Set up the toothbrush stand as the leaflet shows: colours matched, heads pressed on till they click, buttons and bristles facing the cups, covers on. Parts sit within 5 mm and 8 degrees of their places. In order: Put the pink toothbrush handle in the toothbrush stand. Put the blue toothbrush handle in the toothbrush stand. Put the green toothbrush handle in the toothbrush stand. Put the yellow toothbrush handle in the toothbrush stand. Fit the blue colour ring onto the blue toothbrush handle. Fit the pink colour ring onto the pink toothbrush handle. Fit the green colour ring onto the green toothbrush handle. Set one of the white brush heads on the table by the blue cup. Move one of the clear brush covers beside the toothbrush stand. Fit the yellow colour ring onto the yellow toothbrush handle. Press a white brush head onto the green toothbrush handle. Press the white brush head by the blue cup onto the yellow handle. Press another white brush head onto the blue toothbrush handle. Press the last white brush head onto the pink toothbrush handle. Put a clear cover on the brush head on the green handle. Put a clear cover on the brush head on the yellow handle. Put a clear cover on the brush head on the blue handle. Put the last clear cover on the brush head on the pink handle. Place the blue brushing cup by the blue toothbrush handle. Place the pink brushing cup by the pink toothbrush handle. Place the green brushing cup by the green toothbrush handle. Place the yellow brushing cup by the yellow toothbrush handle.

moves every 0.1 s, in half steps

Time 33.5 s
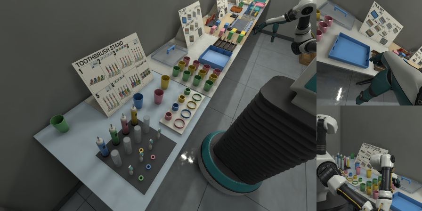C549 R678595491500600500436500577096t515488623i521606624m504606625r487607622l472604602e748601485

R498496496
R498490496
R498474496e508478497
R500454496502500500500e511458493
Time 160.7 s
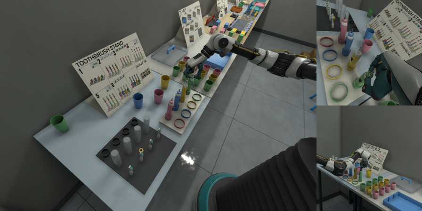C549 R556628416503598483401500483007t519531606i518561607m507545564r490542557l478541552e650586396

Rt500499500i500501500
Rt500496500i500503500
Ri500503500
Ri500502500
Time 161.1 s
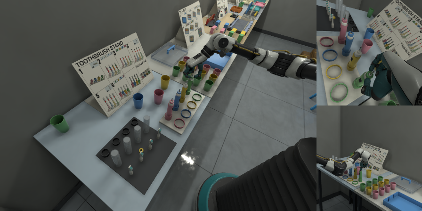C549 R556628416503598483401500483012t519527606i518564608m507545564r490542557l478541552e650586396

Rt499500500i499503500m500499504r500500502l500500502
Rm500500506r500497504l500499503
R502492496m500500506r500499506
R503480498m500500505l501498503
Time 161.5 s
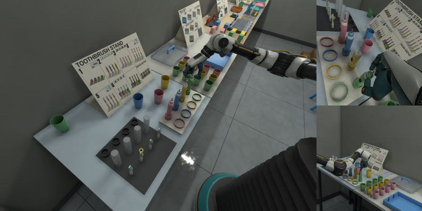C549 R556628416503598483401500483013t518527606i518566608m507544571r490540562l478540555e650586396

R502464499m500499504r500501503l501498503
R502454499r500500502l501499503
R500452497r500500502
R502468496r500500502
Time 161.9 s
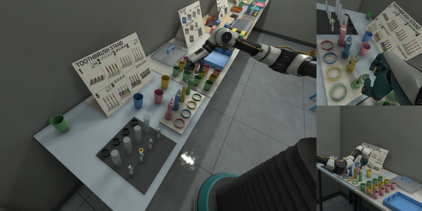C549 R556621416503598483401500483012t518527606i517566608m507543574r490541565l479538558e650583398

Rl500501501
hold
Rl500500501
hold
Rt499499502i499502503
Rt500492510i498510512
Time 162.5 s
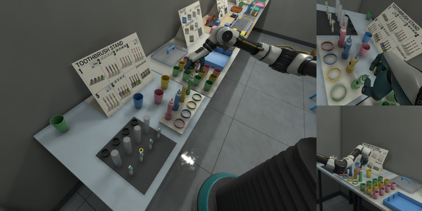C549 R556620416503598483401500483013t518527607i517567609m507543574r490541566l478539559e651582398

Rt502481517i497525517
Rt501468514i499532511
Rt498470507i500525503
Ri501513499
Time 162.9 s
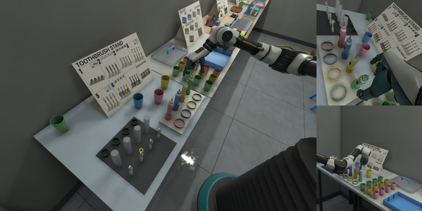C549 R556620416503598483401500483061t518496625i515601625m507543574r490541566l478539559e651582398

Rt497492498
hold
Rt499501500i500499500
R500484493502500499500t500517501i500488501
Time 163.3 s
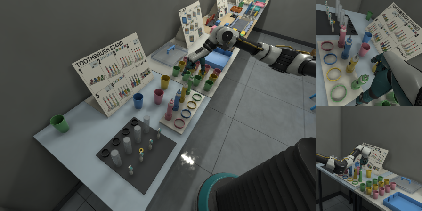C549 R556620416503598483401500483070t515489623i515604624m507543574r490541566l478539559e651582398

R494464485504496499500i500488501
R481450464508490501500t500514500i500489500
R467448438510486503500t500513500i500489500
R452460411512482503500t500515500i500488500
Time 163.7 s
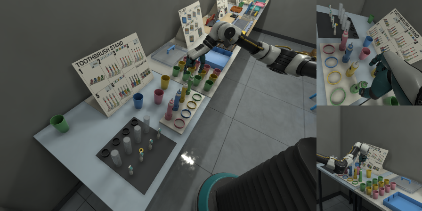C549 R553614413503599486402500480045t515506624i515590625m507543574r490541566l478539559e647583397

R443470395515480504500t500515500i500488500
R437484387516476505500t500511500i500488500
R436490386518476507500t500507500i500488500
R437496387518474507500t500499500i500497500
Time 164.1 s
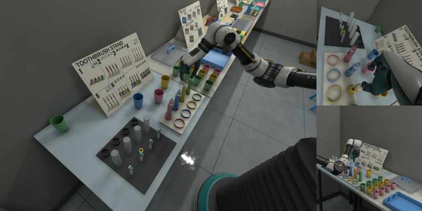C549 R541610392501600497406500465019t515524624i515572626m507543574r490541566l478539559e632596385

R439496386519474509500t500505499i500493499m500500497r500500497l501501498
R440496388519472509500t500499500i500497500m500500501r500499500l500501500
R440496388519472509500t500504499i500493499m500500499r500500499l500500499
R440498388517472510500t500498500i500501500m500500502r500500501l500500501
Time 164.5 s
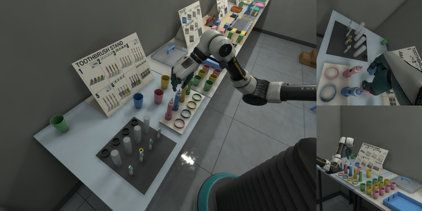C549 R530609374496600507413500451015t515525624i515568625m507543573r490540565l479539559e614605365

R440498388518474511500t500503499i500497499m500501500
R440498388518474514500t500498501i500502501m500500501r500500501
R441498389517474513500t500502500i500497500r500500499
R442500391515474514500t500505500i500494499m500500497r500500497l501500497
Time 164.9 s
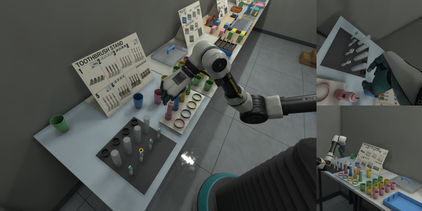C549 R518610354487598517423500437015t515526624i515567625m507543574r490540566l478539559e602607342

R442508391515474514500t500500501i500501500m499500501r500500501l500500501
R446520399512476513500l500500501
R450536405511478512500r500500502
R460554422509482513500t500499500
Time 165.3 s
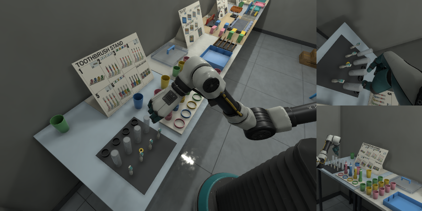C549 R506613333475594522435501424014t515526625i516567625m506543575r490540566l478539559e597606325

R471574440508482511500
R484578465507486510500
R494570482505490506500
R501546492502496506500
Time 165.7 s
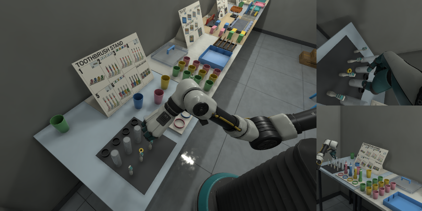C549 R501627325467591524443501418015t515526625i516567625m506543575r490540566l478539559e600609318

R502522496
hold
hold
R503500498
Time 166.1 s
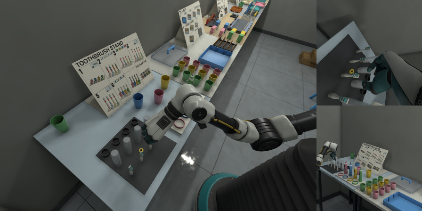C549 R501630324466591524443500418015t515526625i516567625m506543575r490540566l478539559e602611318

R503520498
R503540498500498500500
R503552498
R503546498
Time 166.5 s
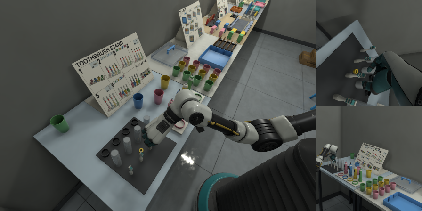C549 R501638324466591524444500417015t515526625i516567625m506543575r490540566l478539559e603612318

R503530498
hold
hold
Rt500506500i500495500
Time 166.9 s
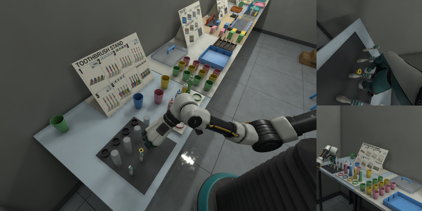C549 R501641324465591524444500417014t515526625i516567625m506543575r490540566l478539559e604613318

hold
Rt500506500i500495500
Rt500506500i500495500
Rt500505500i500495500
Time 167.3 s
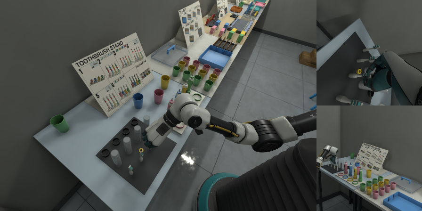C549 R501641324465591524444500417004t515533625i516561626m506543575r490540566l478539559e604613318

Rt500505500i500495500
Rt500506500i501494500
Rt501511496i502489496m500500498r500500499l501500499
Rt502522490i504478490m501500497r500500497l501500497
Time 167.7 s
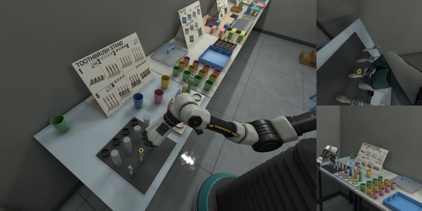C549 R501641324465591524444500417000t515536625i516557626m506543574r490540565l479539559e604613319

R502498499t504531485i506471484m501500497
Ri505472485m500500497r500500497l501500497
Ri505471485m500500497r500500497
Rt505531485i506472486m500500497r500500497l500500498
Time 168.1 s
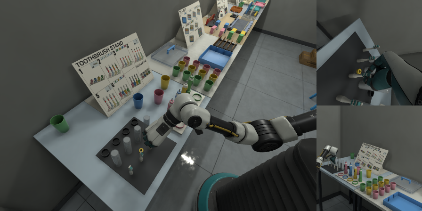C549 R501641324465591524444500417000t515537624i516556625m506543570r490540561l479539555e604613319

Rm500500497r500500497l500500498
hold
Ri506471485m500500497r500501497l500501498
R502488499
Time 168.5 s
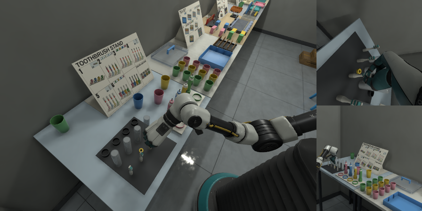C549 R501641324465591524444500417000t515537624i516557625m507544566r490540558l479540553e604613319

R502474499t504530486m500500497l500501498
R502458499m500500497r499501499
R503450498
R502456496
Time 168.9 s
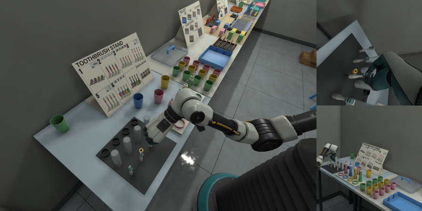C549 R501634324465591524444500417000t514537624i516557625m507544563r490541557l478541552e603612319

Rt505530486m500501499r500501499l500501499
hold
R502496499
hold
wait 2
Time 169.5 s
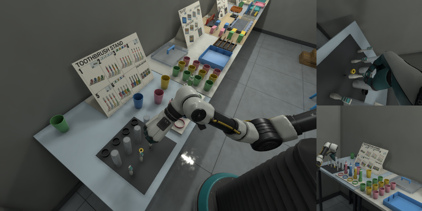C549 R501633324465591524444500417000t515537624i516557625m507545563r490542556l478542551e602611318

R502476499
R504454502
R508426514
R517420530498500501500
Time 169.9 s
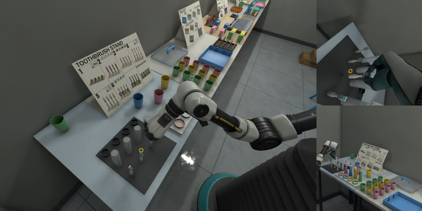C549 R502626325465591524444500417000t515537624i516557625m507545563r490542556l478542551e601610319

R526426553
R534446574
R539470593497500500500
R534486607496500501500
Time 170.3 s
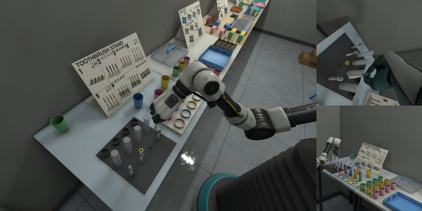C549 R506616335465591523444499417000t515537624i516557625m507545563r490542556l478542551e601609331

R516496613
R496496612497502502500
R475500605
R464508596
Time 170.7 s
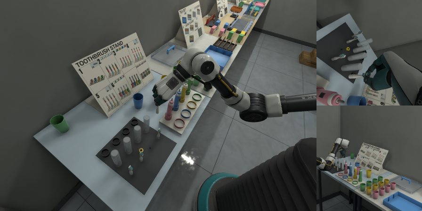C549 R507616359464591521443496418000t515537624i516557625m507545563r490542556l478542551e603606348

R462530580498500501500
R467554564
R478580544500500503500
R487592527500500503500
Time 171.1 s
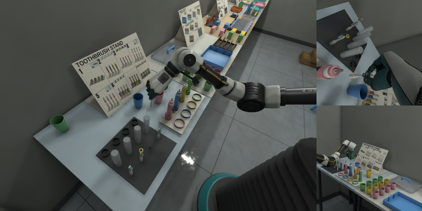C549 R500625372464591519443495418000t515537624i516557625m507545563r490542556l478542551e600598353

R495586511
R500564503
R500534497
R502512496t506530486r500501500
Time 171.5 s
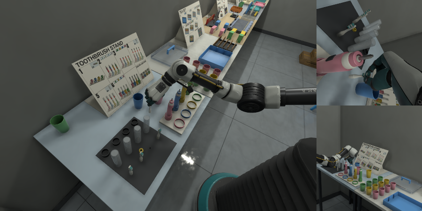C549 R499638374463591519443494418000t515537624i516557625m507545563r490542556l478542551e600599353

hold
hold
hold
R502498496
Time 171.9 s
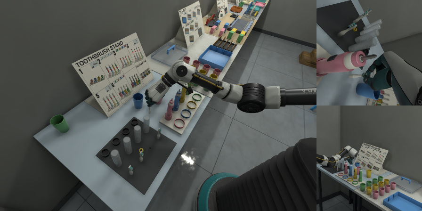C549 R499639374463591519443494418000t515537624i516557625m507545563r490543556l478542551e600599353

R502504496
R502508496
R502510496
R500508497502500499500
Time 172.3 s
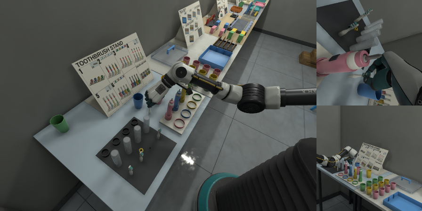C549 R499641374463591519443494418000t515537624i516557625m507545563r490543556l478542551e600599352

R500508497
R502506499
hold
hold
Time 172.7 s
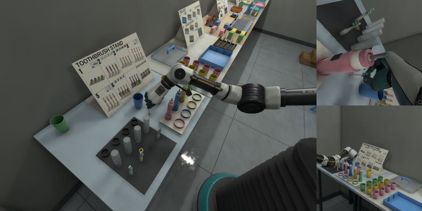C549 R499642374464591520443495418000t515537624i516557625m507545563r490543556l478542551e600599352

hold
Rt505526489i505475488
Rt502511496i502489496
Rt500499500i500501500
Rt500497500i500503500
Rt500496500i499504500
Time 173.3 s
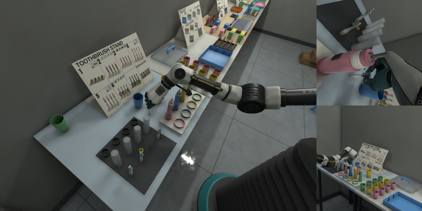C549 R499642374464591520443495418002t515535624i516559626m507545563r490543556l478542551e600599352

Rt500489500i499510500m500499504r500499502l500499503
Rt500491500i499508500r500498506
Rt500494500m500499508r500499505l501498506
Rl500499504
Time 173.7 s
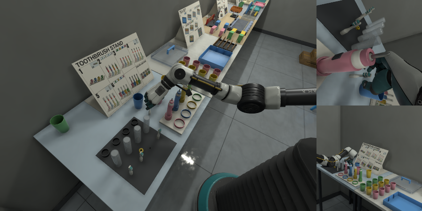C549 R499643374464591520443495418015t515526624i515568626m507543568r490541561l478540554e600599352

Rr500500502l500500503
R502494496t500497500i500502500m500500502r500500502l500500502
R502482496t500491500i500509500m499500502r500500502
R502468496m499500502r500500502
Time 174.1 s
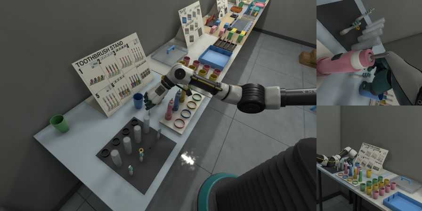C549 R499642374464591520443495418020t515522624i515571626m507543572r490541563l478540558e600599352

R501448494500506500500m500500502l501500501
R499436486499512498500
R492434466499520498500r500499501
R485442446500530497500l500500501
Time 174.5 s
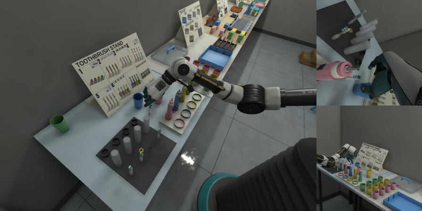C549 R498632372465591522438495422029t515517624i515577626m506543574r490541565l479540559e600600351

R480452433499536496500r500499501
R480460428499538496500
R478466429499538496500
R479470431499540496500
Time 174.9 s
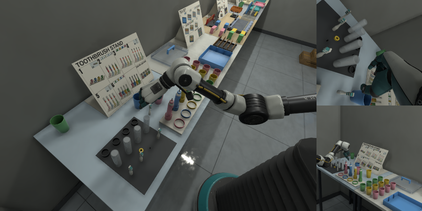C549 R495625359474592528421497439029t515516624i515577626m507543574r490540566l479540560e597602338

R478472432499540496500
R478474432499538496500
R478476429499538496500
R477476425499538498500
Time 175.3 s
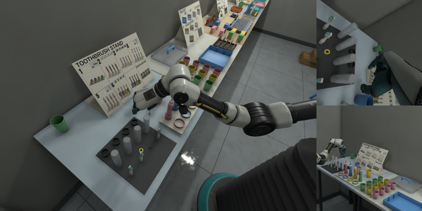C549 R491620347485593532408499461029t515516624i515577626m507543574r490540566l479540560e592598325

R478486427499536498500
R479496431499532498500
R485512449500524497500
R493524470500514500500
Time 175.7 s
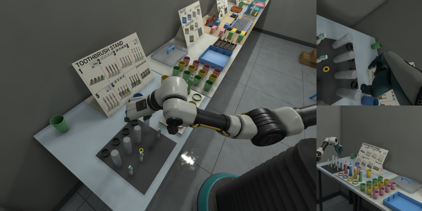C549 R487620335493594534402500481029t515516624i515577626m507543574r490540566l479540560e589593314

R499524488500506500500
hold
hold
hold
